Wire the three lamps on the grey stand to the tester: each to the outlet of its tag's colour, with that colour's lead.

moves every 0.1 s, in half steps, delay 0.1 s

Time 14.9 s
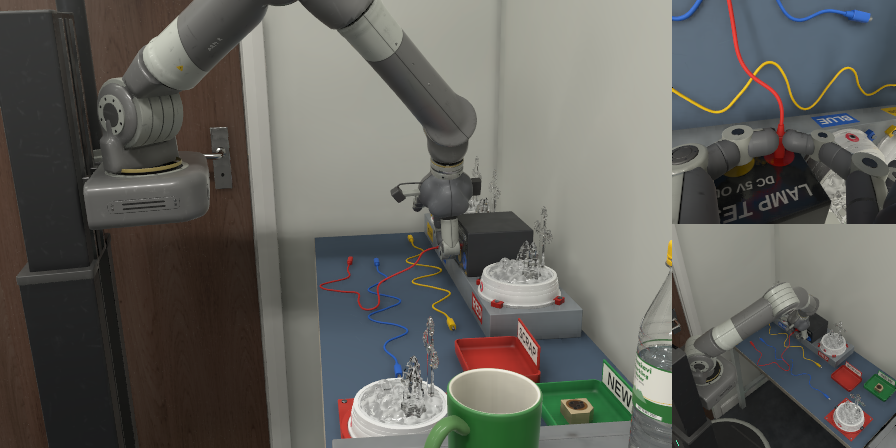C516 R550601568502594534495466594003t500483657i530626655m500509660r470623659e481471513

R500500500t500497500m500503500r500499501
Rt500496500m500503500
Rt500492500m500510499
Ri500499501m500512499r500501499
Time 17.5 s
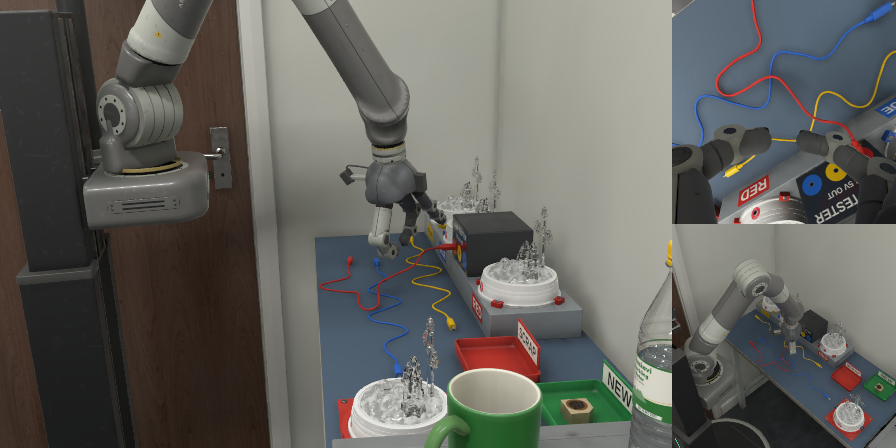C516 R526595549509599512556485581023t500476657i530625656m500522660r470622659e462448528

R482510468492534509500
R484508469492534509500
R486506469492536509500
R491508468492536509500
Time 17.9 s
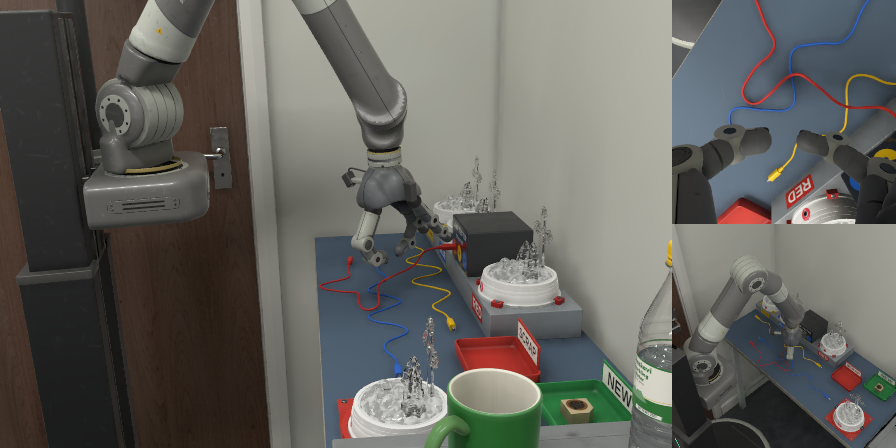C516 R522597541504600504579494561023t500476657i530625656m500522660r470622659e464447534

R492510470494534511500
R493510468496534511500
R495508470496536511500
R496508469496536511500
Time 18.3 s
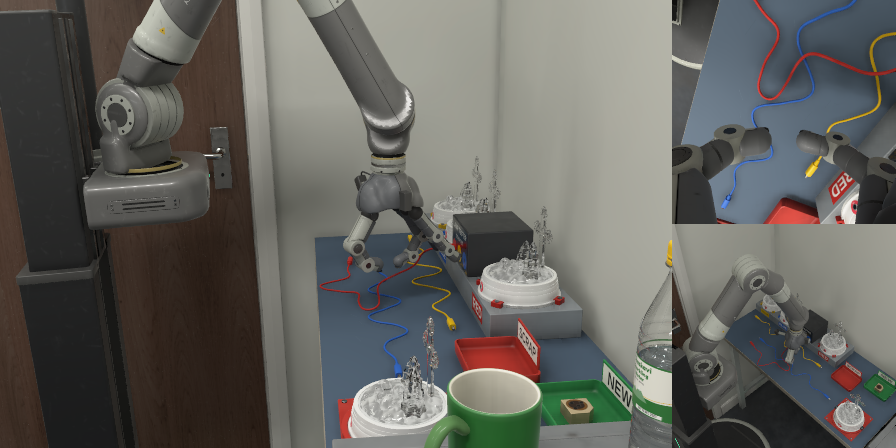C516 R520599534496600501593503537023t500476657i530625656m500522660r470622659e467449535

R496508469498534510500
R498512470499534511500
R496518471499534511500
R496528477499526508500
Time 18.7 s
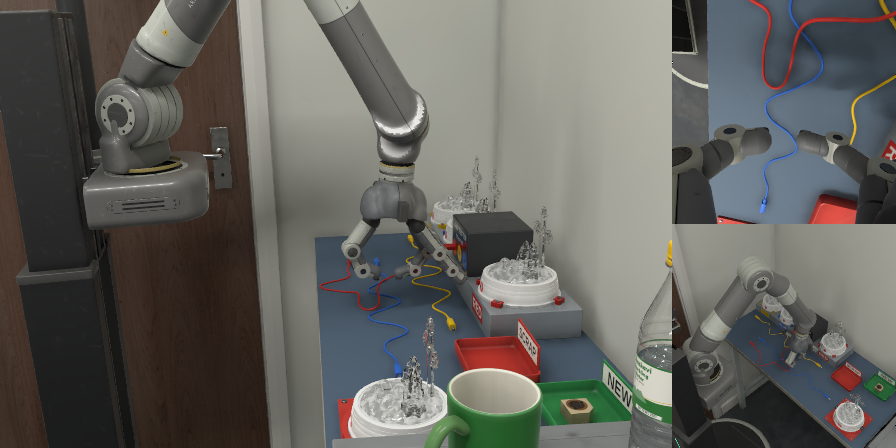C516 R519602528489599502598511514023t500476657i530625656m500522660r470622659e470451534

R497540487500514503500
R498536494498506501500
R502516499
hold
